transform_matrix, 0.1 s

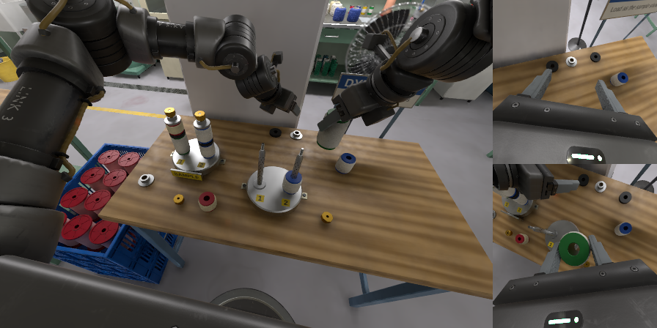R 509 -116 304, 41 29 -87, 58 -82 0, 51. L 668 -5 235, 63 -37 -68, -50 -86 0, 84. Base. Head 11 49. Camera 127 14 559, 65 12 -75, 19 -98 0
right matrix: 0.710 0.575 0.406 0.509 0.497 -0.818 0.289 -0.116 0.499 -0.003 -0.867 0.304; gripper: 0.051
left matrix: 0.589 -0.502 0.633 0.668 -0.340 -0.865 -0.370 -0.005 0.734 0.003 -0.680 0.235; gripper: 0.084
base: 0.000 0.000 0.000
head: 0.188 0.851

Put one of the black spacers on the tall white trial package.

right matrix: 0.727 0.546 0.416 0.507 0.472 -0.838 0.275 -0.061 0.499 -0.003 -0.867 0.313; gripper: 0.048
left matrix: 0.588 -0.502 0.634 0.711 -0.342 -0.865 -0.368 0.000 0.733 0.000 -0.680 0.196
base: 0.000 0.000 0.001
